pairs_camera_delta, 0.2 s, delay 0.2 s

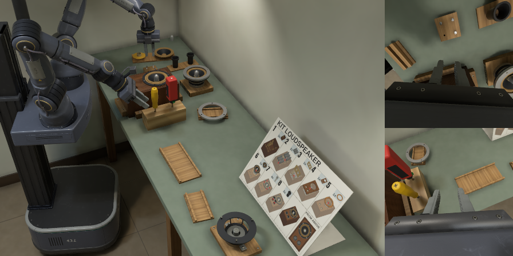R -192 -105 1844, 68 51 53, 11 63 -77, 36. L -214 -376 2269, 1 77 64, 100 -2 0, 23. Base. Camera 2109, 0 -77 -63

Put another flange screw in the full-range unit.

R: position x=+0 y=+0 z=+0 | L: position x=-28 y=-9 z=+86 rotation rx=-0.1 ry=-3.3 rz=-1.6 | base forward=+0 left=+0 turn_left=+0.0
